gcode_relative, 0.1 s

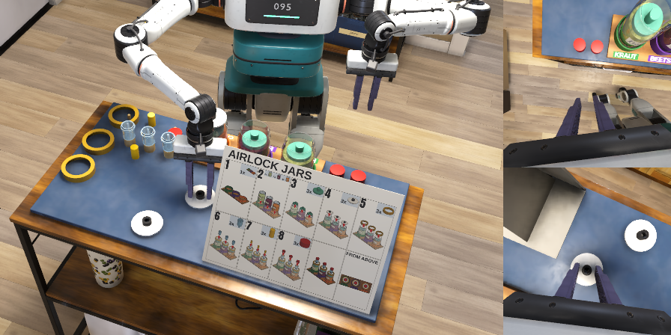R 588 -195 41, 18 -1 -98, -4 -100 0, 38. L 330 239 157, 0 0 -100, -5 -100 0, 29. Base. Camera 1689 -67 1318, -69 0 -73, -4 100 4

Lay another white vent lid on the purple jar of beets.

T1 G91 G1 X0.0 Y0.0 Z0.0 A0.0 B0.0 C0.0 S12.0
